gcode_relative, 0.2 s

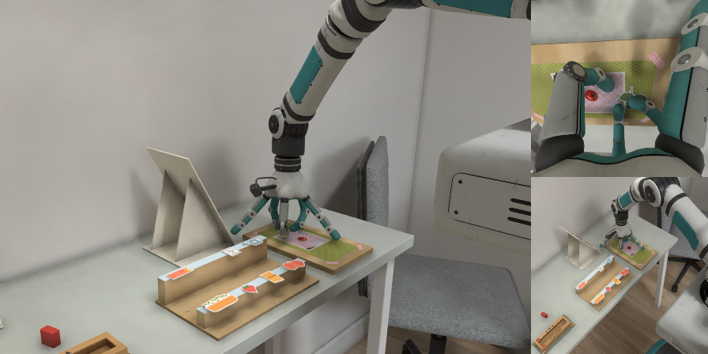R 656 -175 12, -6 6 -100, 55 -83 -8, 31, tips 0 -25 133, 111 -36 131, 13 18 129, -15 18 131, -113 -36 129. Base. Camera -10 630 451, 65 -71 -28, -74 -68 2

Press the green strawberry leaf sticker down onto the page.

G91 G1 X-0.1 Y-0.7 Z3.7 A0.0 B0.0 C0.0 S36.2
M100 (middle) 0.8 0.9 1.9
M100 (ring) 0.5 1.2 1.2
